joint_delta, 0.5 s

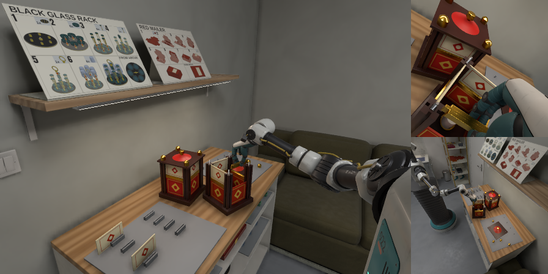R joints 26 60 71 51 -67 6, 474 -668 251, 2 -1 -100, 93 -37 2, 9, tips 15 35 124, 24 58 126, 6 59 125, -10 43 56, -22 42 51. Torso joints 443. Base. Camera 168 286 724, 43 -84 -33, -89 -45 0

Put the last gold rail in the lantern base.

R485488496475520522491t504518494i498491497m499491496r500500500l501499501 B500500500
